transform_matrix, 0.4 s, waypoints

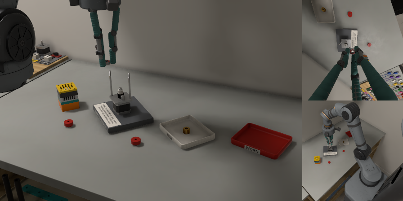R 545 -46 185, 0 -1 -100, -99 -10 0, 20. Base. Camera -217 -584 535, 78 42 -46, 46 -89 -3
matrix: 0.101 -0.995 0.000 0.545 -0.995 -0.101 -0.009 -0.046 0.009 0.001 -1.000 0.185; gripper: 0.020
base: 0.000 0.000 0.000

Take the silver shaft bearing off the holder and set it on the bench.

matrix: 0.099 -0.995 -0.002 0.459 -0.995 -0.099 -0.006 -0.012 0.006 0.003 -1.000 0.125; gripper: 0.010
